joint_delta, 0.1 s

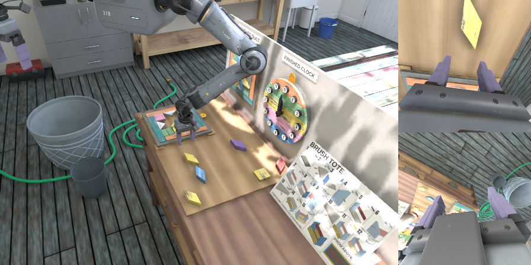R joints 129 11 -119 83 -75 40 158, 529 -77 635, 0 0 -100, 0 -100 0, 94. L joints -10 59 -71 113 -11 -53 -44, 77 257 92, 0 0 -100, 73 -69 0, 56. Torso joints 755. Base. Camera 1057 757 1034, -71 -31 -63, -41 91 1

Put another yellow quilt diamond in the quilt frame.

R501499500499499502499500 L519511605468342554699500 T499 B500500500
